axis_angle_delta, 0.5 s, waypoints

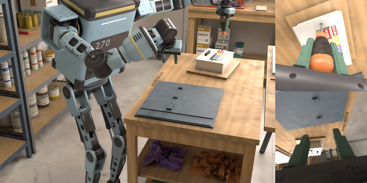R 489 10 1101, -27 49 -83, -87 -48 0, 44. L 345 706 1085, 1 0 -100, 96 -29 1, 29. Base. Camera 1456 -1217 1678, -62 65 -43, 73 69 -1

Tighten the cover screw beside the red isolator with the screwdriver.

right position: 0.0 0.0 0.0; rotation: 0.23 -0.72 0.66 0.1
left position: 0.1 0.1 -0.2; rotation: 0.01 0.00 -1.00 62.1; gripper: 0.0
base: 0.0 0.0 0.0
